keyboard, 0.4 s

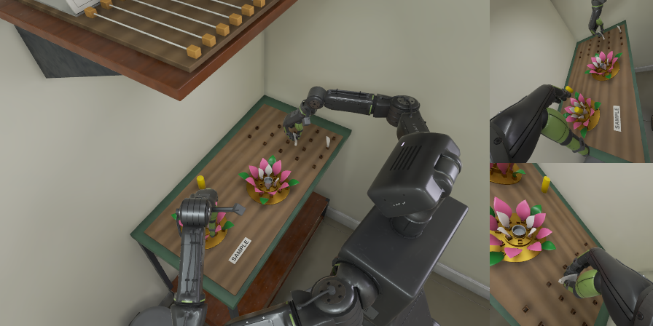R 165 1039 971, 21 98 -6, -92 22 32, 1, tips 15 39 124, 24 55 125, 7 54 126, -10 42 56, -22 42 51. L -132 882 514, 0 100 0, 2 0 -100, 96, tips 15 12 123, 21 -106 124, 4 -106 125, -13 -107 122, -28 -104 102. Base. Camera 1192, -3 78 63, 100 4 0

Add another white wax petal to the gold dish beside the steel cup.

R> a54 r13 s59 q12 x1
